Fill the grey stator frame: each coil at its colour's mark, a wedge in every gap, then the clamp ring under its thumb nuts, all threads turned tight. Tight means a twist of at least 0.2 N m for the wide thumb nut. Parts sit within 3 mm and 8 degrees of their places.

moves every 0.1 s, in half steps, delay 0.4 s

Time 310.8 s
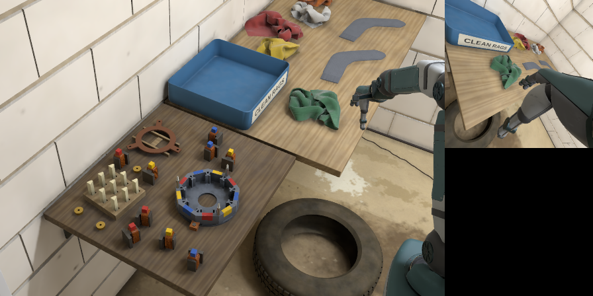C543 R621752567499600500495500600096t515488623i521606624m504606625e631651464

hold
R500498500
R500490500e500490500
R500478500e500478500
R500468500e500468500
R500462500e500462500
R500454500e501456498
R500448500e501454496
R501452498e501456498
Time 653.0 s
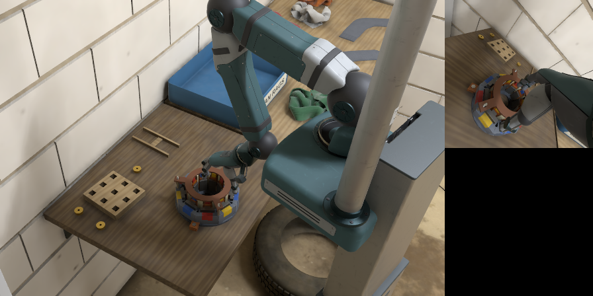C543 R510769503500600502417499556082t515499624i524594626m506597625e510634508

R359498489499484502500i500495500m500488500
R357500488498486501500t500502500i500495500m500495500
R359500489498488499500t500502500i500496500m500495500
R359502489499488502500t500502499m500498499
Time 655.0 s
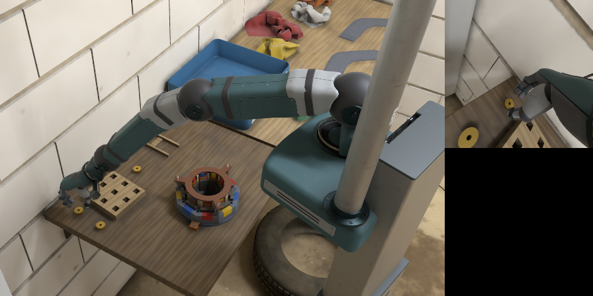C543 R407791496500600500403500523034t515522625i524571625m506571625e496676479

R499526504
R499532502
R500528500
R500520500
hold
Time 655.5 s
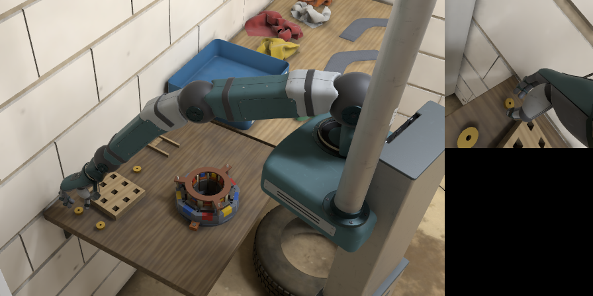C543 R407792496500600500403500523034t515522625i524571625m506571625e497678479

hold
hold
Rt500507499i500496500m500496500
hold
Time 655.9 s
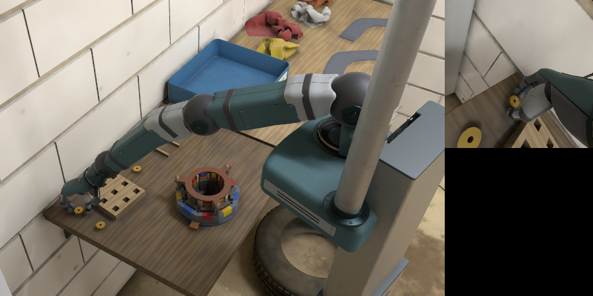C543 R407798497501600500403501523034t515522625i524571625m506571625e499687478

Rm500496500
Rt500504500i500496500m500496500
Rm500496500
Rt500498500i500496500m500496500
Ri499501500m500495500
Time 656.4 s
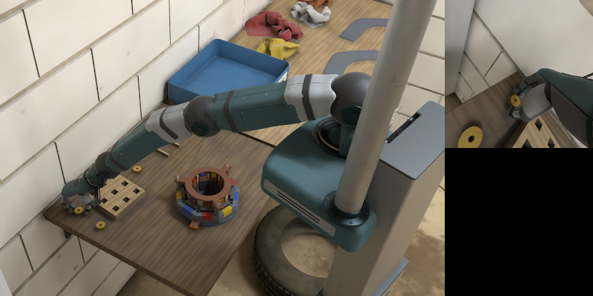C543 R407798497500600500403500523027t515526624i524568625m506568625e500687478

Rm500495500
Rm500495500
Rt501505499i500497499m500499499
Rt501515497i499493499m500497498
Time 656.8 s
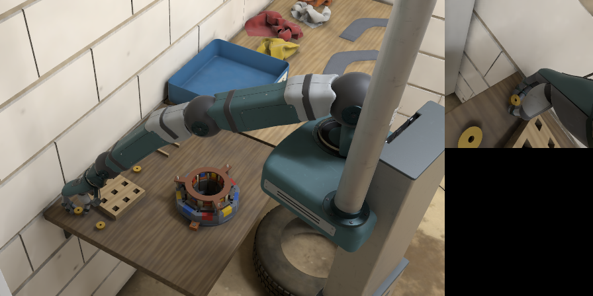C543 R407798497500600500403500523021t515528624i524565625m506564625e500687478

Rt502523493i499489497m499493496
Rt502522493m499491495
Rt501516496i499491498m499491497
hold
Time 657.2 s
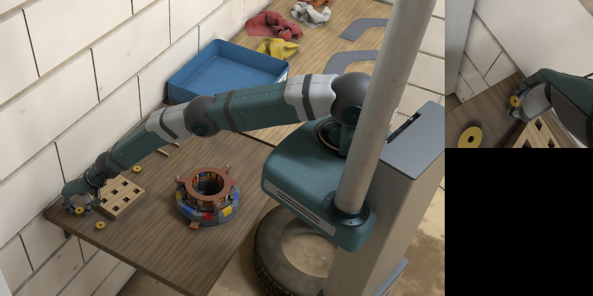C543 R407798497500600500403500523022t515526624i523566625m506560625e500687478

Rm500492497
Rt501516495
R500494500
R500484500
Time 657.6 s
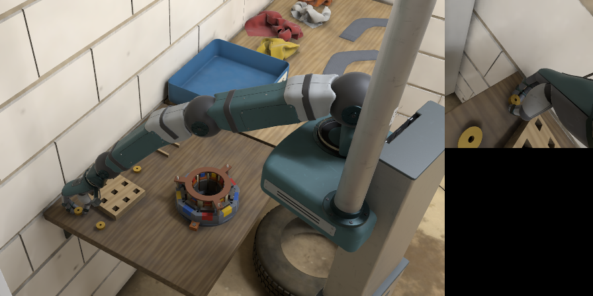C543 R407798497500600500403500523017t516530624i524564625m506561625e500687478

R500464500
R500444500
R508428502500502500500t500517494i499491497m500492496
R523424507t500516495
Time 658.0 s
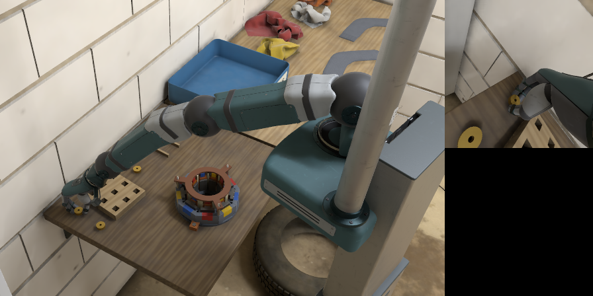C543 R407798497500600500403500523017t515530624i524564625m506560625e499686478

R547424512500504500500t500517494
R573426520500506500500t502520493i498490497m499491496
R592434526501508498500t502523492i498489496m499489495
R601450526499510498500t503524492
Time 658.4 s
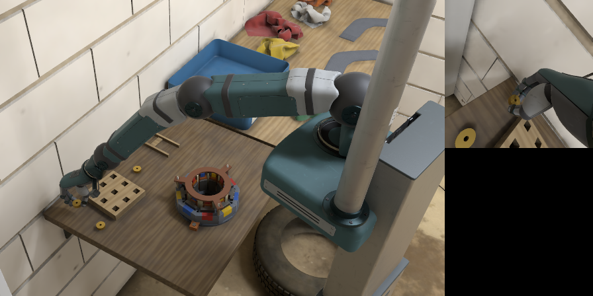C543 R407788497500600500403500523017t515530624i524564625m506560625e495671479

R601470526499510498500i498488496
R600488528501510498500
R600498530501512498500
R600500528499512498500
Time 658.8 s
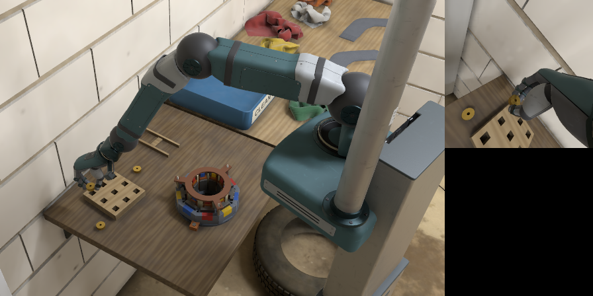C543 R421773500499600500404499527017t515530624i524563625m506561625e495646483

R600500528499514498500
R600502528500514500500
R600502528500514500500
R602502529501514498500
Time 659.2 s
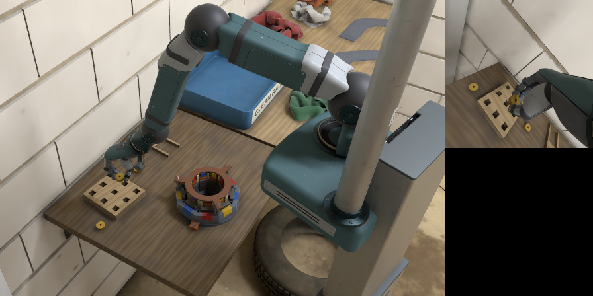C543 R442768506499600500406499535017t515530624i524563625m506560625e500634488

R592508526501514498500
R578518524500514500500t502520493i498489496m500490496
R556524517500510500500t502517494i498491497m500491496
R529520509t502515495m500492497
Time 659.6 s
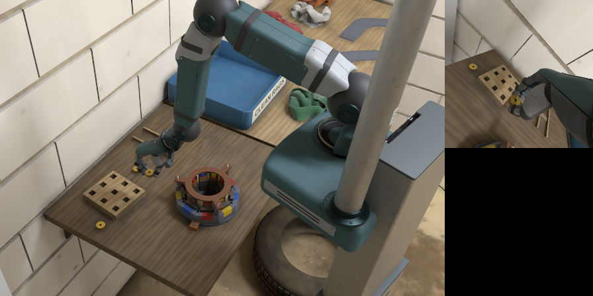C543 R463769511499600500410500544017t515530624i524563625m506560625e504629495

R509512505501502498500t502516495
R501506502i498492497m500493497
R501504502
hold
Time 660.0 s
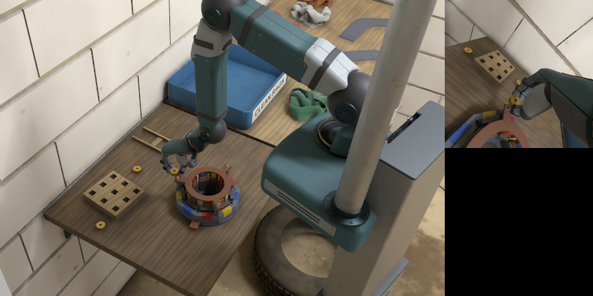C543 R479772515499600500415500552017t515530624i524563625m506561625e507631502

hold
R501500498500500500500
hold
hold
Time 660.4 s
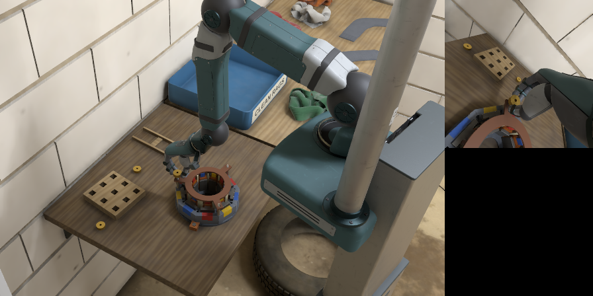C543 R480773516500600500415500553018t515529624i523563625m506561625e507633503

hold
R499500502
R499502502
R500504500
R500506500
R500506500
R500506500
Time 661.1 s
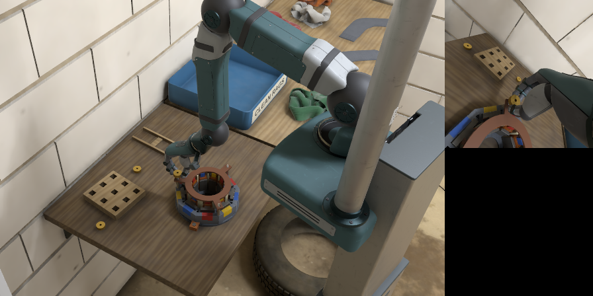C543 R480774516500600500415500553018t515529624i523564625m507561625e507633503

R500506500
R500506500
Rt501517495i499491498m499492497
Rt501516496
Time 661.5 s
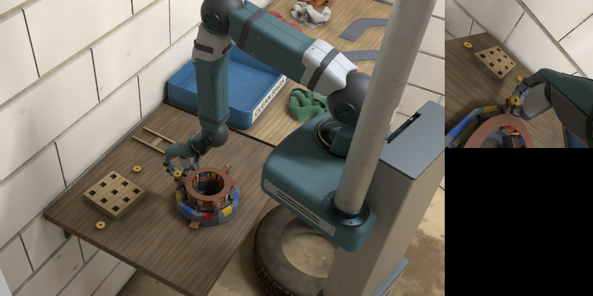C543 R480775516500600500415500553018t515529624i523564625m507561625e507634503

Rt502518494i499490497m500491496
Rt502521493i499489496m500490495
Rt503523492i498487496m500488495
Ri498488496
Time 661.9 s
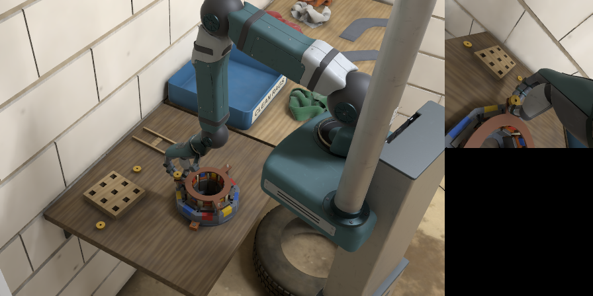C543 R480776516500600500415500553018t515530624i523564625m506561625e507635504

Rm499489495
hold
Rt502518494i499491497m499491496
Rt501506499i500497499m500497499
Rt500499500i500501500m501501500
Rt500497500i500503500m501503500
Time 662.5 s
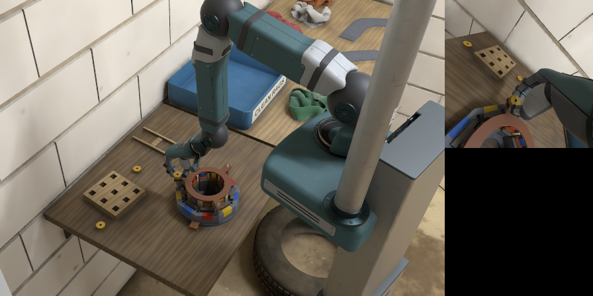C543 R480776516500600500415500553017t515530624i523563625m506561625e507635504

Rt500495500i500505500m501505500
Rt501492500i500509500m500511500
Rt501494500i500506500m500512499
Rm500506500
Rt500499500m500501500
hold
